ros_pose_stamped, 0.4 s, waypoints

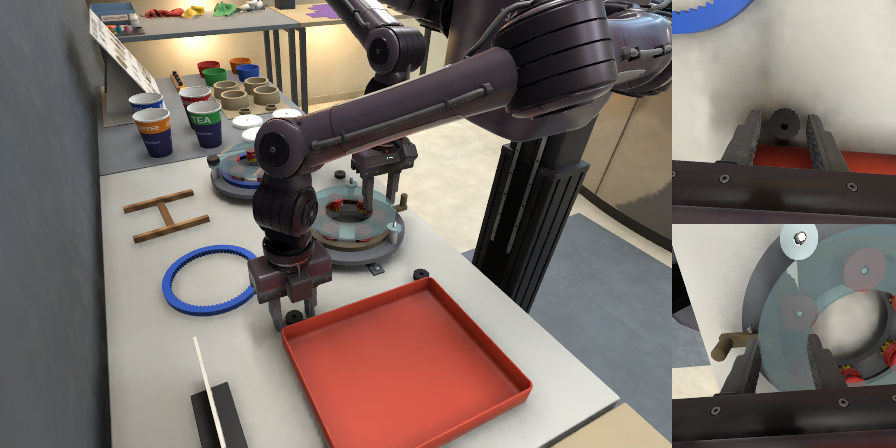R 335 -5 68, 0 0 -100, 100 0 0, 42. L 582 162 16, 0 0 -100, -100 0 0, 42. Base. Camera 719 587 519, -35 -73 -59, -90 43 1
right_pose: {position: {x: 0.3348, y: -0.0048, z: 0.0676}, orientation: {x: 0.708, y: 0.707, z: 0.001, w: 0.002}}
right_gripper: {position: 0.0415}
left_pose: {position: {x: 0.5825, y: 0.1616, z: 0.0161}, orientation: {x: 0.709, y: -0.706, z: -0.001, w: 0.001}}
left_gripper: {position: 0.0422}
base: {forward: 0.0000, left: 0.0000, turn_left: 0.000}

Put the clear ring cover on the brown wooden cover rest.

right_pose: {position: {x: 0.3394, y: -0.0081, z: 0.0969}, orientation: {x: 0.708, y: 0.706, z: 0.001, w: 0.002}}
right_gripper: {position: 0.0257}
left_pose: {position: {x: 0.5653, y: 0.1516, z: 0.0730}, orientation: {x: 0.709, y: -0.706, z: 0.000, w: 0.001}}
base: {forward: -0.0002, left: -0.0001, turn_left: 0.000}
